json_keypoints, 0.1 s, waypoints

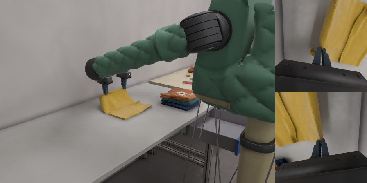R 929 -254 906, 0 5 -100, 100 1 0, 4. L 933 -73 907, 0 -6 -100, -100 -1 0, 5. Base. Camera -353 1113 1473, 61 -73 -31, -77 -64 0
{"right": {"points": [929.1, -260.1, 1026.1, 916.6, -254.2, 906.3, 940.9, -254.1, 906.2]}, "left": {"points": [933.0, -66.0, 1026.4, 920.0, -72.9, 906.6, 945.4, -72.8, 906.5]}, "base": [0.0, 0.0, 0.000]}

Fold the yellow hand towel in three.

{"right": {"points": [919.9, -260.7, 1029.3, 907.7, -254.7, 909.5, 931.7, -254.7, 909.5]}, "left": {"points": [924.2, -65.3, 1029.3, 911.3, -72.1, 909.6, 936.1, -72.2, 909.5]}}
